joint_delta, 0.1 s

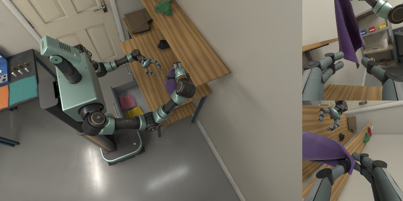R joints 52 6 96 71 -104 -33, 585 -69 1335, 22 87 -44, 8 43 90, 0, tips 0 -7 146, 12 6 148, -12 5 147. L joints 4 16 96 108 -67 -12, 524 110 1100, 35 -93 9, -86 -36 -35, 36, tips 0 27 146, 12 -26 147, -12 -26 147. Torso joints 808. Base. Camera 282 -607 2148, 10 43 -90, 93 -35 -6

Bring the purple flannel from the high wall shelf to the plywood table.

R501493499493499499500t500525485i500479489m500481490 L524480465504465519501t500501500i500500500m500500500 B500500500
